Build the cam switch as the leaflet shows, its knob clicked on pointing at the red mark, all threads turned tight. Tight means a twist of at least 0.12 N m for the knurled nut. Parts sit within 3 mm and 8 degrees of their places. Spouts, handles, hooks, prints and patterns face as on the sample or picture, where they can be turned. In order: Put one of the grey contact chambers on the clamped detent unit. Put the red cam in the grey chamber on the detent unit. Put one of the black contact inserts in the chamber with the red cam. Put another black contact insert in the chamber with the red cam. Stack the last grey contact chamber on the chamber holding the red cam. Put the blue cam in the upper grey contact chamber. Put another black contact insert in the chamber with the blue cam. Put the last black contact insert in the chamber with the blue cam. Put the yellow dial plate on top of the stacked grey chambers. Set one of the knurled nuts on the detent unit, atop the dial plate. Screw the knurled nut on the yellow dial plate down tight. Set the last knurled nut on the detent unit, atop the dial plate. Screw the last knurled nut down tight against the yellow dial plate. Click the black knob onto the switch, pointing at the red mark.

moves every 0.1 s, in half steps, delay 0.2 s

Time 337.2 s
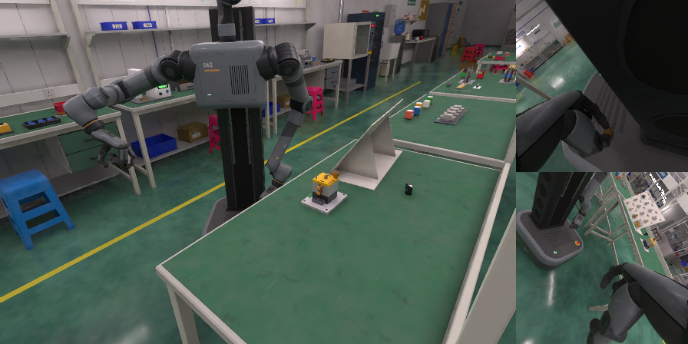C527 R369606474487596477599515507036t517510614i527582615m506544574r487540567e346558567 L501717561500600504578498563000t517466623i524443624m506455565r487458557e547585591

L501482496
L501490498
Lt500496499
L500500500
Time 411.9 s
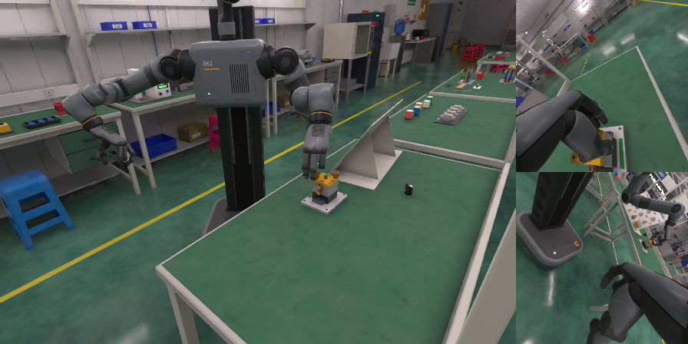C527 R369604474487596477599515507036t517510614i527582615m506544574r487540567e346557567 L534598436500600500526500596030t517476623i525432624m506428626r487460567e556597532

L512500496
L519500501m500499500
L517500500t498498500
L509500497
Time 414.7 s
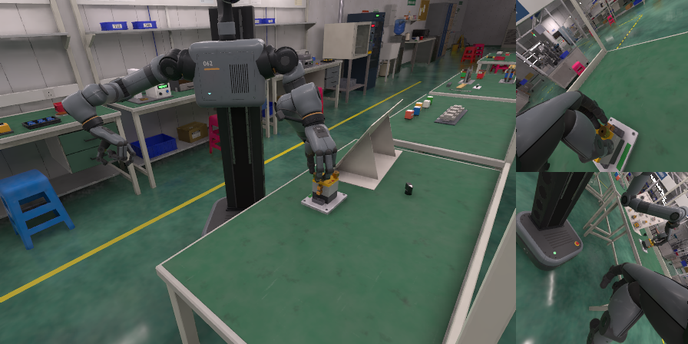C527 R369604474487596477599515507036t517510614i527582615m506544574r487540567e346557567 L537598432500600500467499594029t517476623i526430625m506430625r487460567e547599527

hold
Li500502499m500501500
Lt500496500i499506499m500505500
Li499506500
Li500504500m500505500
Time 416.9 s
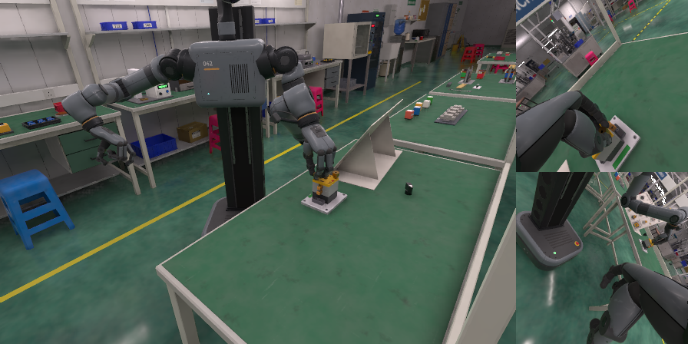C527 R369604474487596477599515507036t517510614i527582615m506544574r487540567e346557567 L537597432500600499449500586008t518466623i525442625m506441624r487460561e545600526

L502500501500538500500
L502500501500538500500t502469485r500499499
L502500501500536500500
L502500501502536501500
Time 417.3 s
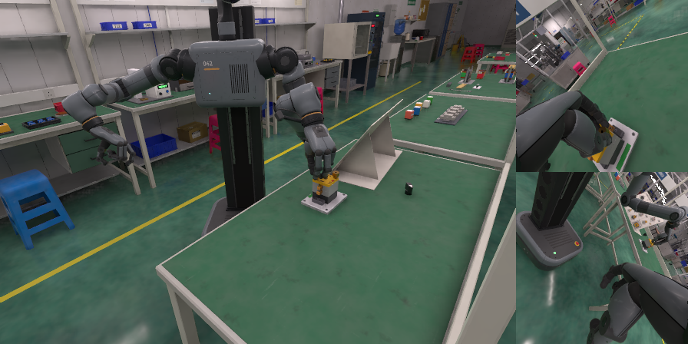C527 R369604474487596477599515507036t517510614i527582615m506544574r487540567e346557567 L537597432500600500467500594008t518466623i525442625m506442624r487459557e549599528

L502500501502538501500
L502500501500538500500
L502500501500538500500
L502500501499538502500
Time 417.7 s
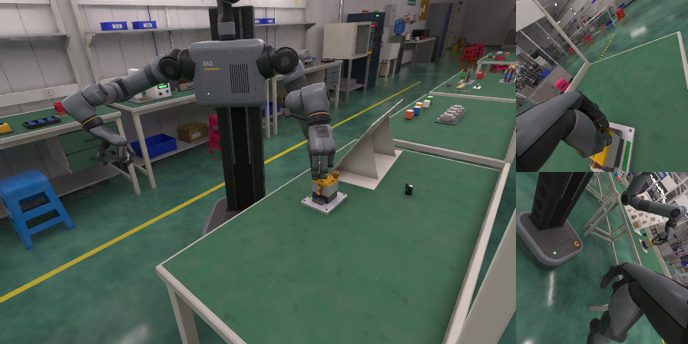C527 R369604474487596477599515507036t517510614i527582615m506544574r487540567e346557567 L537597432500600500497500600008t519466623i525441625m506442624r487458557e553598530

L500500500499538502500
L500500500500536500500i498521491r500499500
L500500500500536500500
L502500501500536500500
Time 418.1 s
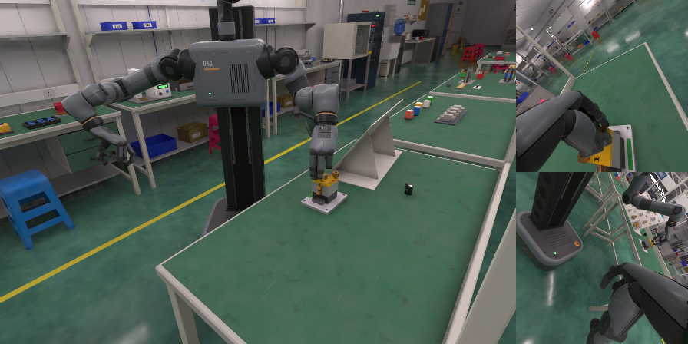C527 R369604473487596477599515507036t517510614i527582615m506544574r487540567e346557567 L537597432500600500525500597008t518466623i525440625m506443624r487458557e557596531

L501500503500536500500t500469485
L502500501502536501500
L502500501502538501500
L502500501500538500500
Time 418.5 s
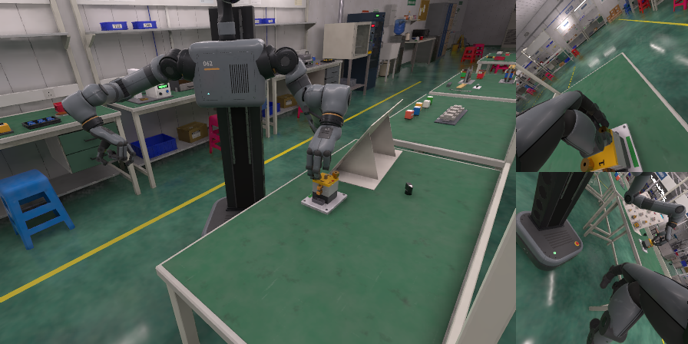C527 R369604473487596477599515507036t517510614i527582615m506544574r487540567e346557567 L537597432500600499550501586007t519466623i525441625m506443624r486457557e561593529

L502500501500536500500t499470486
L502500501500536500500
L502500501500536500500
L502500501500526500500
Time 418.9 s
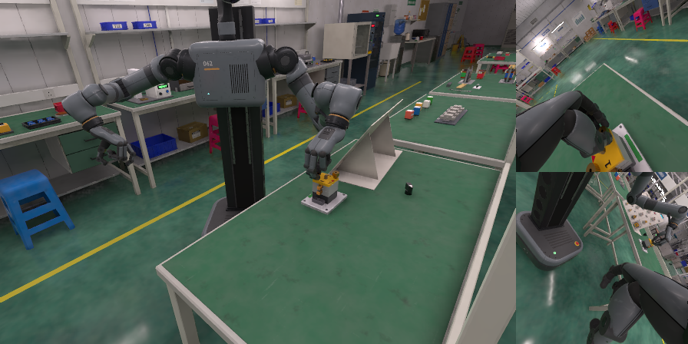C527 R369604474487596477599515507036t517510614i527582615m506544574r487540567e346557567 L537598432500600500572500569007t520465622i525441625m506443624r486457557e564591526

Lt497471486
hold
hold
L500498500t497480492i499513495m500510495
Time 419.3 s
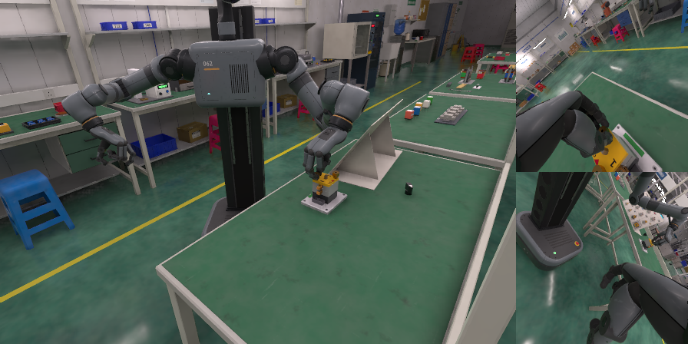C527 R369604473487596477599515507036t517510614i527582615m506544574r487540567e346557567 L537597432500600499584501555007t520465622i525441625m506443624r486457557e566588523

Lt499495499i500503499m500502499
Lt500501500i500499500m500499500
Lt500501500i500499500m500499500
Lt500502500i500499500m500498500
Li500498500m500498500
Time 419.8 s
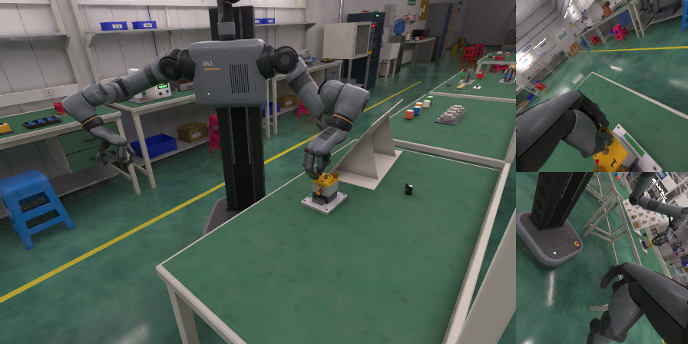C527 R369604473487596477599515507036t517510614i527582615m506544574r487540567e346557567 L537597432500600500584500555011t521467623i525438625m506441625r486457557e566588522

Lt499507500i501494500m500492500r500501502
Lt497507500i501493499m500491499r500501505
Lt497505500i500495499r500501505
L500496500i500499499m500498500r500501505
L500478500500502500500i500501500r500501505
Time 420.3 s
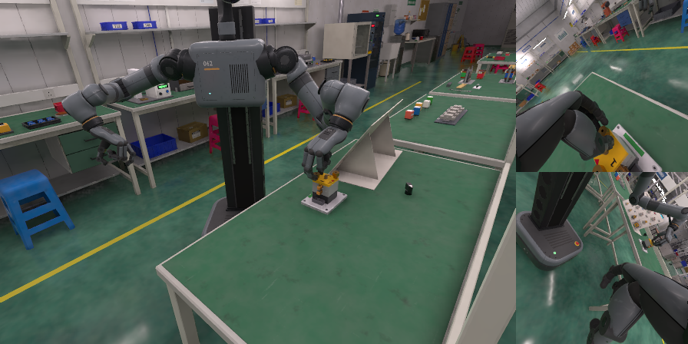C527 R369604473487596477599515507036t517510614i527582615m506544574r487540567e346557567 L537597432500600500584500555023t520473623i525433625m506434624r487458559e566588522

L497460498497504498500r500501504
L490462490486508495500r500501503
L484472484477514494500
L482480483475518495500
